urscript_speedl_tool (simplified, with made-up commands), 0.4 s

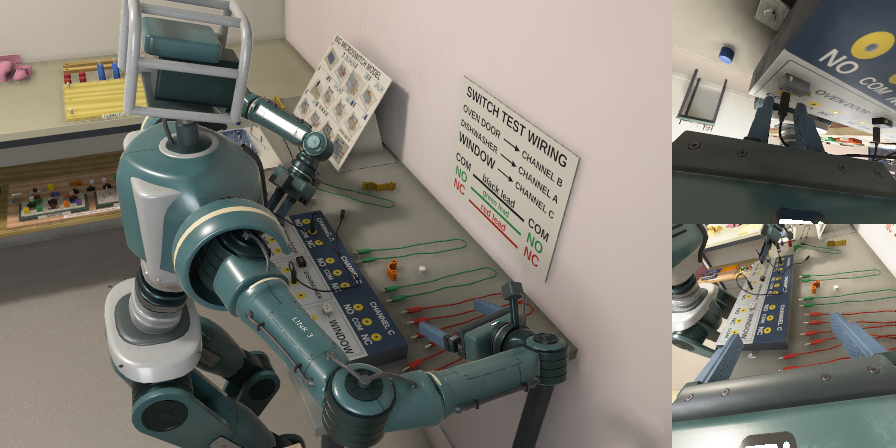R 225 759 822, -48 36 80, 86 0 51, 110. L -134 864 1268, -54 71 -46, 65 0 -76, 27. Base. Camera 1750, 2 57 82, 100 -3 0

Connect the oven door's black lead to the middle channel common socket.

right: speedl(in_tool([0.000, 0.000, 0.000, 0.00, 0.00, 0.00]), a=5)
right: rq_move(0)
left: speedl(in_tool([-0.014, 0.012, -0.168, 0.28, 0.05, -0.25]), a=5)
left: rq_move(193)
set_base([0.000, 0.000, 0.000])
